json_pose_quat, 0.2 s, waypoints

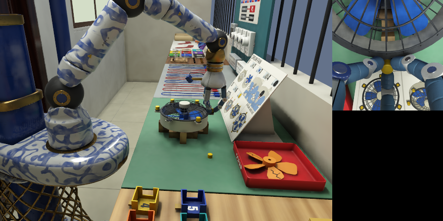R 457 321 906, 1 0 -100, 25 97 1, 11, tips 0 -14 145, 11 6 145, -11 7 146. Base. Camera 613 -569 1256, -33 87 -38, 93 36 1
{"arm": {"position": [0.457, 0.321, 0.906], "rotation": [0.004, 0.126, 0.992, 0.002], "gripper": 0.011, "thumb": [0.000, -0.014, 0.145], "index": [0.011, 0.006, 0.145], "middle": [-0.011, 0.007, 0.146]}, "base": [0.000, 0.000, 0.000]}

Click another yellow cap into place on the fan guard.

{"arm": {"rotation": [0.003, 0.126, 0.992, 0.002], "gripper": 0.013, "thumb": [0.000, -0.015, 0.145], "index": [0.013, 0.007, 0.145], "middle": [-0.013, 0.007, 0.146]}}
